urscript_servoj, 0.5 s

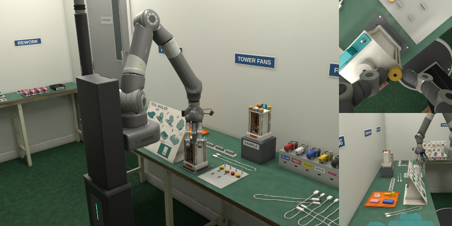R joints -35 27 -41 136 29 34 89, 426 -16 197, 0 0 -100, -71 -71 0, 24, tips 0 -25 176, 30 112 167, 0 22 178, -30 114 165. Torso joints 865. Base. Camera -709 -1259 881, 59 75 -31, 78 -63 -4
servoj([-0.6172, 0.4647, -0.7208, 2.3702, 0.5139, 0.5861, 1.5560])
rq_move(216)
set_thumb([0.000, -0.025, 0.176])
set_index([0.030, 0.112, 0.167])
set_middle([0.000, 0.022, 0.178])
set_ring([-0.030, 0.114, 0.165])
set_torso([0.865])
set_base([0.000, 0.000, 0.0000])

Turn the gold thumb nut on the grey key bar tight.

servoj([-0.6214, 0.4649, -0.7243, 2.3699, 0.5105, 0.5882, 1.5576])
rq_move(229)
set_thumb([0.000, -0.020, 0.176])
set_index([0.030, 0.125, 0.157])
set_middle([0.000, 0.018, 0.178])
set_ring([-0.030, 0.125, 0.157])
set_base([0.000, 0.000, -0.0004])
